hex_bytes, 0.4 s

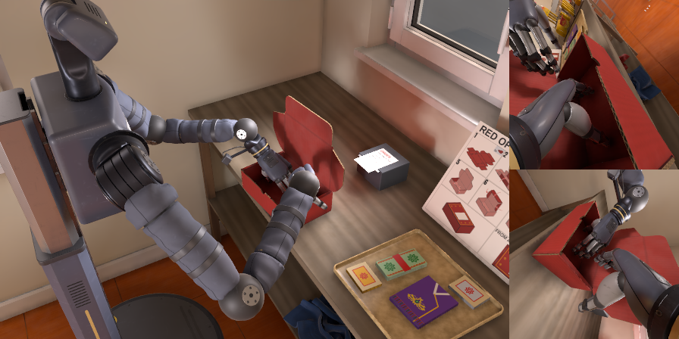R 118 942 1044, 50 80 32, -49 -4 87, 94, tips 14 -6 124, 21 104 124, 4 102 126, -13 102 122, -28 102 104. L 35 1034 1172, 26 95 15, -59 4 80, 96, tips 12 12 123, 20 -101 125, 4 -106 125, -12 -107 122, -28 -104 102. Base. Camera 1808, -3 63 78, 100 5 0

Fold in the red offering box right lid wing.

70E7933ED5B1BF2B9C0008017EF7F48008008008008008008008008008008008008008008008008008001A48278037FE800800800800800800800800800800800800800800800
